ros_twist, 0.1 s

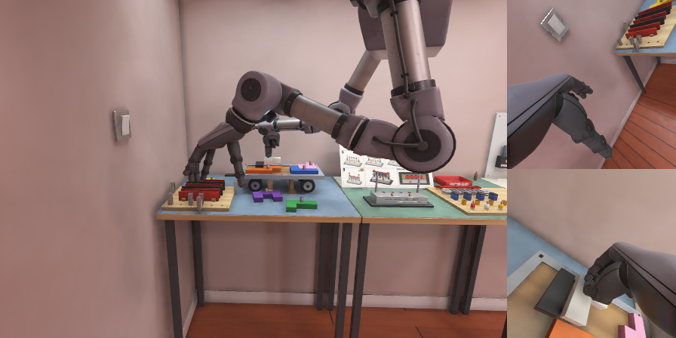R 543 -425 132, 0 -4 -100, 37 -93 4, 5, tips 15 35 124, 21 56 125, 5 55 125, -12 43 56, -28 40 51. L 340 301 222, -1 9 -100, -100 4 2, 96, tips 15 12 123, 26 -105 124, 5 -106 125, -16 -106 122, -40 -102 103. Base. Camera -32 861 415, 44 -86 -24, -89 -45 0

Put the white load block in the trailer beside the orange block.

right_twist: {linear: {x: 0.007, y: 0.004, z: -0.026}, angular: {x: 0.00, y: 0.00, z: 0.00}}
right_gripper: {position: 0.000}
right_thumb: {thumb_x: 0.000, thumb_y: 0.000, thumb_z: 0.000}
right_index: {index_x: 0.000, index_y: 0.000, index_z: 0.000}
right_middle: {middle_x: 0.000, middle_y: 0.000, middle_z: 0.000}
right_ring: {ring_x: 0.000, ring_y: 0.000, ring_z: 0.000}
right_little: {little_x: 0.000, little_y: 0.000, little_z: 0.000}
left_twist: {linear: {x: 0.000, y: 0.000, z: 0.000}, angular: {x: 0.00, y: 0.00, z: 0.00}}
left_gripper: {position: 0.096}
left_thumb: {thumb_x: 0.000, thumb_y: 0.000, thumb_z: 0.000}
left_index: {index_x: 0.000, index_y: 0.000, index_z: 0.000}
left_middle: {middle_x: 0.000, middle_y: 0.000, middle_z: 0.000}
left_ring: {ring_x: 0.000, ring_y: 0.000, ring_z: 0.000}
left_little: {little_x: 0.000, little_y: 0.000, little_z: 0.000}
cmd_vel: {linear: {x: 0.000, y: 0.000}, angular: {z: 0.00}}
